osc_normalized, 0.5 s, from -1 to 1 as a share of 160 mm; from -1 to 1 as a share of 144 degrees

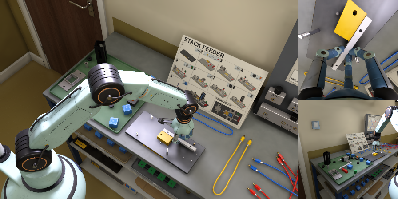R 437 -351 943, -4 0 -100, 100 -3 -4, 8, tips 0 -19 147, 6 6 145, -7 5 145. Base. Camera -181 -621 2104, 49 35 -80, 57 -82 -1

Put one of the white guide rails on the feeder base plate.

[0.008, 0.000, -0.066, 0.000, 0.000, 0.000, 1.00, 0.000, 0.000, 0.000, 0.000, 0.000, 0.000, 0.000, 0.000, 0.000, 0.000, 0.000, 0.000]
